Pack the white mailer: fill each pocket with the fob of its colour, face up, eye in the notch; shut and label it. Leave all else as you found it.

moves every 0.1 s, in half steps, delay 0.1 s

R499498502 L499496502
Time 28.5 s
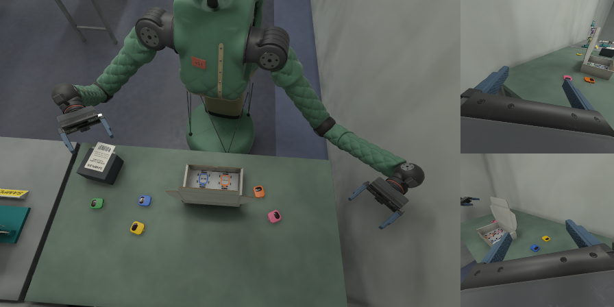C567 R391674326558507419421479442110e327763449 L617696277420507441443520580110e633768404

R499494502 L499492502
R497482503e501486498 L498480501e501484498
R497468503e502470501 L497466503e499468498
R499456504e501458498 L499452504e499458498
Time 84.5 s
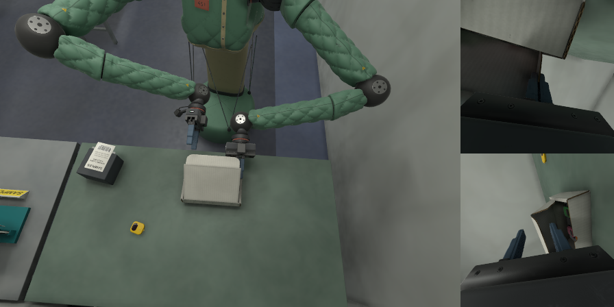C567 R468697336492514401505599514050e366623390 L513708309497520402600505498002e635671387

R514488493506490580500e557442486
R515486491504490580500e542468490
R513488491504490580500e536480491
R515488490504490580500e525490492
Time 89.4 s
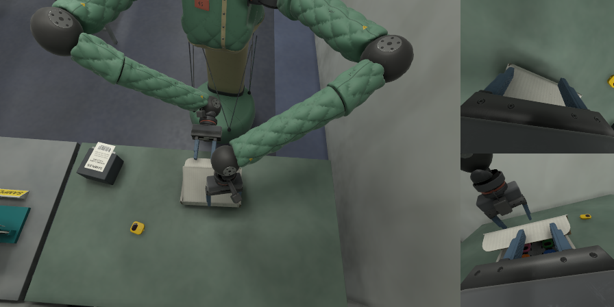C567 R480697323493509401400500507050e386613383 L496710287497594467401493489090e601612364

R501498502499500502500 L456548495500522492500
L483542495492508498500
R499496502 L498528501489500501500
L500508506489500501500
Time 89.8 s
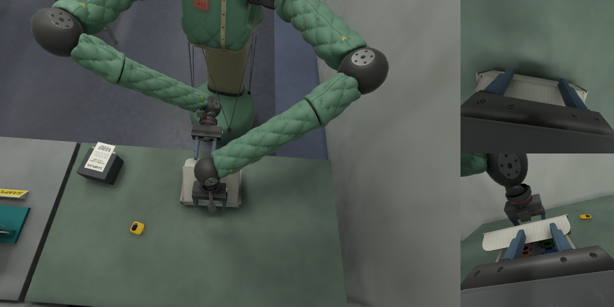C567 R480698323493508401400499507050e387613383 L486721285498595469400500507090e590617359

L498500508494500500500
hold
hold
hold
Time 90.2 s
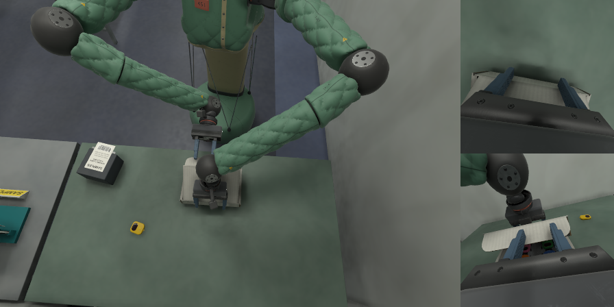C567 R480697323493508401400499507050e387613383 L486722285497593464400499506090e590617359

hold
hold
R498502499 L499496502494500500500
R499506498498500499500 L499496502488500499500
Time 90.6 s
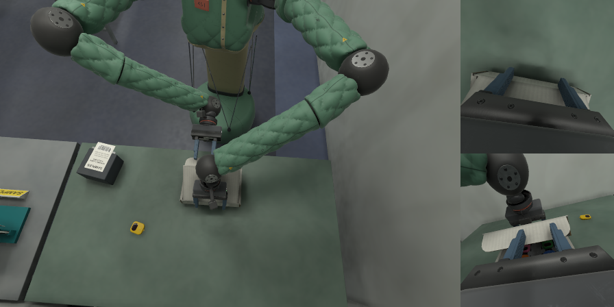C567 R480697323493508401400499507050e387613383 L486722285497593464400499506091e590617359

R499508496 L499494502486500498500
R498510493496500501500 L499494502485500500500e491504496
R498514493496500501500e500536494 L499496502487500501500
R497516495496500501500e489548495 L499496504487502501500
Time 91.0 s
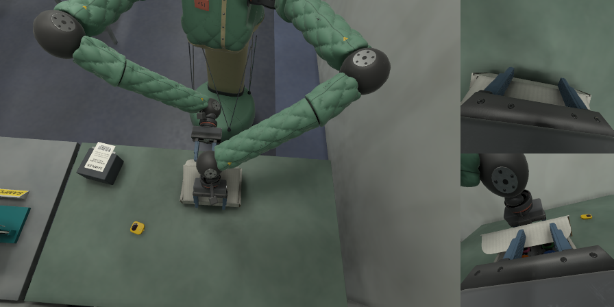C567 R480699322494506400400500506050e387615383 L486721285497589455400499506090e591616359

R497520495e486552496 L499498504485502500500
R498518493498500501500e488550497 L499496502484500500500
R497520495496502501500e488554497 L499496502481500501500
R497518495e490550497 L499496504481500501500
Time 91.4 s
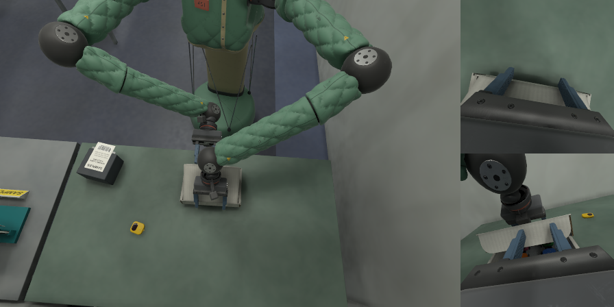C567 R480704321494504400400500506050e384623382 L486721285497585447400500506090e592616360

R499522498e488550499 L499498504479500501500
R499520498e487550501 L499496504479502501500
R498518499 L499498504479500501500e495516497
R496516499 L498498506481500501500
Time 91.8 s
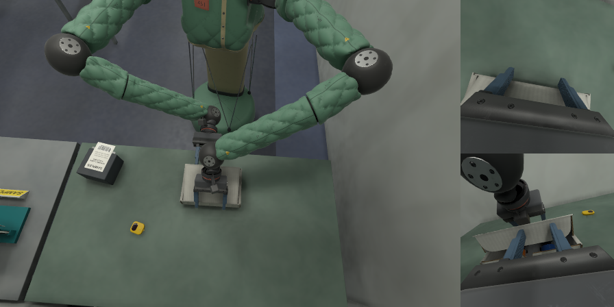C567 R480709321494503400400500506050e382632382 L486720284496576436400499506090e593618360

R496516499 L498498506482500499500
R496516499 L498498506482500499500
R496516499e498532499 L498498506482500499500
R498514499e493538502 L498500506484502500500e487516493
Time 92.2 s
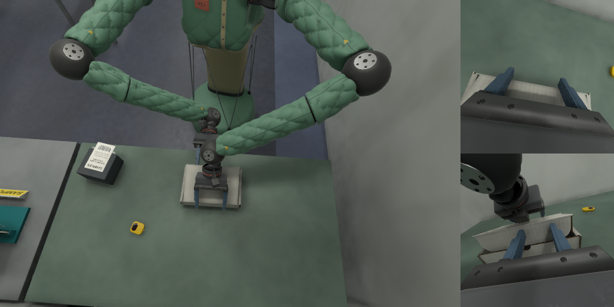C567 R480713322494503400400500506050e382638382 L486719284495566425400499506090e594620360

R497508497e496528501 L498500506490502499500e495524495
hold
hold
R499496527
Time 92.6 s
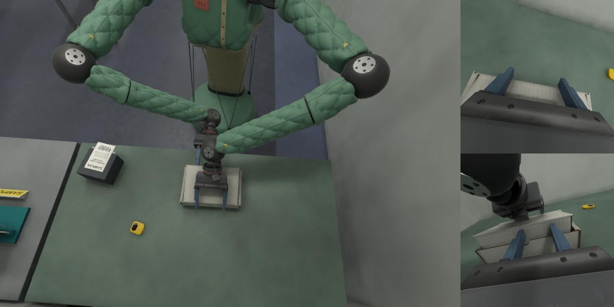C567 R480715322494503400400500506050e381641382 L486719284495561421400499506090e594622360

R497492557499502498474
R474486574499502487500e444550525 L498502506
R445478568496504474500e408560542 L498502506498500499500
R415476548496508462500e395544553 L497500505490500499500
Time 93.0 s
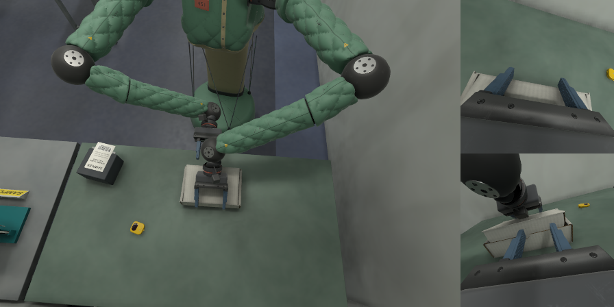C567 R478714332493503400400504507050e375645385 L486719284495561421400499506090e594622359

R400472527495508455500e390530564 L499500504479500501500
R392474517494508453500e386522573 L499498502475500502500
R390474517494508453500e390520581 L501498504473500501500
R392474517494508453500e395518586 L501498502475500500500
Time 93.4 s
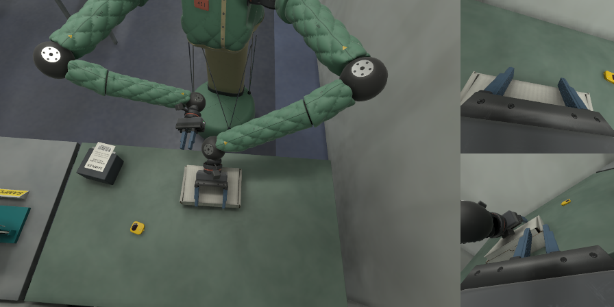C567 R458709339489503401407535512024e351652398 L486719285494552415400499506090e595625359

R390474519494510451500e397516593 L501498502479500501500
R394472518494508453500e407510595 L499498502487500501500
R392472517494508451500e406510606 L501500502492500500500
R392474517494508451500e414506608
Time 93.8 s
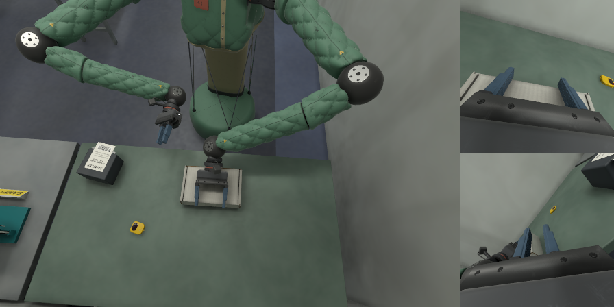C567 R434704343483504401426566515024e329654418 L486718285494540409400499507090e595629359

R393474515496508453500e424500608 L500502500
R396474516496508453500e432496608 L501492498506500500500
R395474516494508453500e435496615 L506480493515498500470
R394474518494508453500e443492615 L523460498525498498500
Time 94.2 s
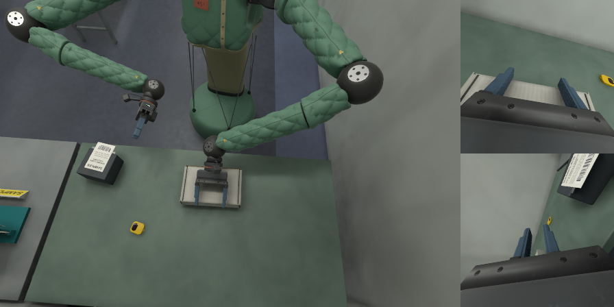C567 R408698346479508403461591516024e307653450 L486717284494543410400500507090e595626359

R398476519496508453500e452490611 L546450508534502497460
R411474516497508458500e464490598 L568448516538510496460e578464541
R430480513497506466500e477492572 L582462519538516496473e593480549
R453486506497504479500 L588474519536522495500e584476551
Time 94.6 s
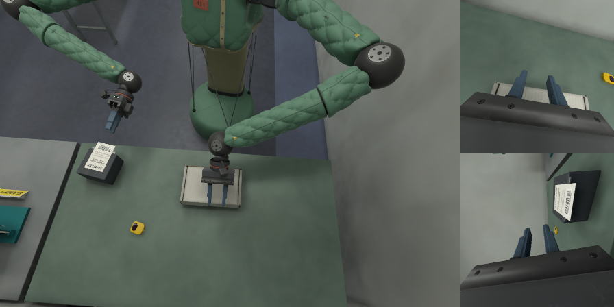C567 R388694349477512403491598515024e300651468 L494708286493561421400501509030e606617365

R468492504499502487500 L584478518532526496500e581492552
R485496502500502494500 L570484516526522496500e564504542
L556488515519518497500
L535488509513512497500
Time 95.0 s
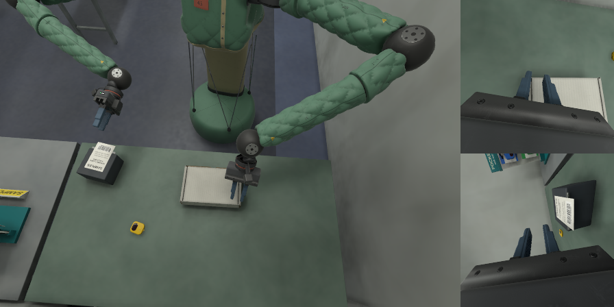C567 R380692351477514404503599514024e297650478 L512704290484578440403500526024e625615378

L521494506509506498500
L509496504
hold
hold
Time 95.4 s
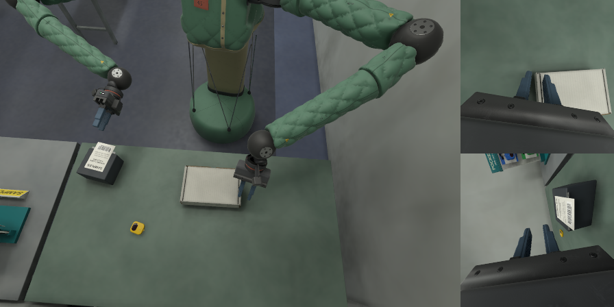C567 R380692350477514404503599513024e297650477 L517703291481582447405499532024e630613381

hold
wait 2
L504498501
R504498501
L504498501
